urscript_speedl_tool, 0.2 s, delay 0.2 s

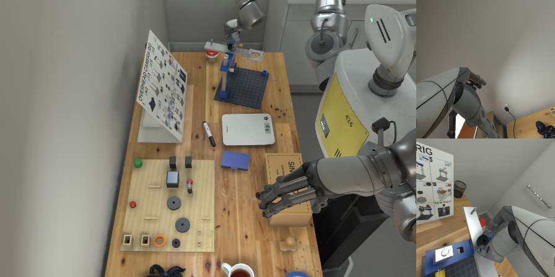R 96 992 1227, 0 100 -2, -48 2 88, 11, tips 15 31 134, 18 68 135, 7 47 74, -11 44 66. L 146 570 280, -48 87 -11, 86 49 15, 104, tips 9 10 133, 25 -112 135, 6 -113 135, -11 -113 131. Base. Camera 1229, 0 81 59, 100 0 0

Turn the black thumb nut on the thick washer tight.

speedl(in_tool([0.000, 0.001, 0.000, 0.03, 0.12, 1.87]), a=5) # right
rq_move(255) # right
set_thumb([0.000, 0.000, 0.000]) # right
set_index([0.000, 0.000, 0.000]) # right
set_middle([0.000, 0.000, -0.009]) # right
set_ring([0.000, 0.001, -0.009]) # right
speedl(in_tool([0.003, -0.001, 0.000, 0.00, 0.00, 0.00]), a=5) # left
rq_move(0) # left
set_thumb([0.000, 0.000, 0.000]) # left
set_index([0.000, 0.000, 0.000]) # left
set_middle([0.000, 0.000, 0.000]) # left
set_ring([0.000, 0.000, 0.000]) # left
set_base([0.000, 0.000, 0.00])
